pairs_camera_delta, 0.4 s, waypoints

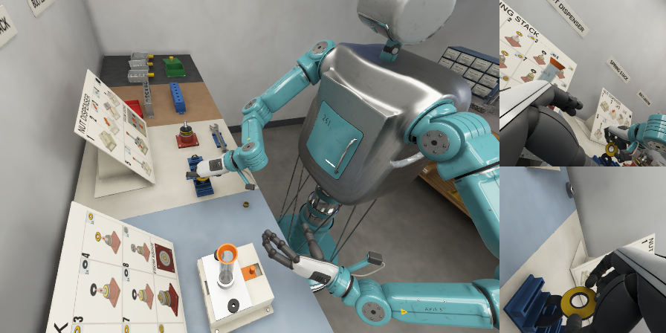R -161 29 766, -41 21 89, -90 4 -43, 27, tips 17 18 107, 16 76 108, 6 44 66. L 94 161 552, -40 -62 68, 88 -4 47, 96, tips 15 12 123, 21 -106 124, 4 -106 125. Base. Camera 641, 10 -72 -69

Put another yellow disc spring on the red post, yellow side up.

R: position x=-22 y=-52 z=+28 rotation rx=-16.0 ry=+3.5 rz=-8.3 grip=-15 thumb thumb_x=+0 thumb_y=+4 thumb_z=-1 index index_x=+1 index_y=-5 index_z=-1 middle middle_x=+0 middle_y=+1 middle_z=-2 | L: position x=+0 y=+0 z=+0 rotation rx=+0.1 ry=+0.0 rz=+0.0 | base forward=+0 left=+0 turn_left=+0.0
